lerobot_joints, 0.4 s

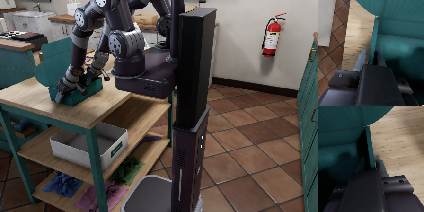R joints -19 24 82 51 -114 18 128, 511 -100 27, 56 -11 -82, -2 -99 12, 29. L joints -13 21 88 48 -125 15 130, 513 132 27, 56 9 -82, -5 -99 -14, 30. Torso joints 834. Base. Camera -412 927 602, 37 -79 -49, -91 -42 0
{"right_j1.pos": -18.9, "right_j2.pos": 24.0, "right_j3.pos": 82.0, "right_j4.pos": 50.7, "right_j5.pos": -113.7, "right_j6.pos": 17.8, "right_j7.pos": 128.1, "right_grip.pos": 31, "left_j1.pos": -13.3, "left_j2.pos": 20.5, "left_j3.pos": 87.7, "left_j4.pos": 47.9, "left_j5.pos": -124.7, "left_j6.pos": 15.3, "left_j7.pos": 130.1, "left_grip.pos": 32, "t1.pos": 834.3, "forward.pos": 0.0, "left.pos": 0.0, "turn_left.pos": 0.0}

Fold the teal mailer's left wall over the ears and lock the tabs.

{"right_j1.pos": -19.2, "right_j2.pos": 23.0, "right_j3.pos": 83.4, "right_j4.pos": 50.0, "right_j5.pos": -114.4, "right_j6.pos": 18.6, "right_j7.pos": 129.0, "right_grip.pos": 31, "left_j1.pos": -13.5, "left_j2.pos": 18.5, "left_j3.pos": 90.7, "left_j4.pos": 46.5, "left_j5.pos": -126.2, "left_j6.pos": 16.5, "left_j7.pos": 131.8, "left_grip.pos": 32, "t1.pos": 833.4, "forward.pos": 0.0, "left.pos": 0.1, "turn_left.pos": 0.0}
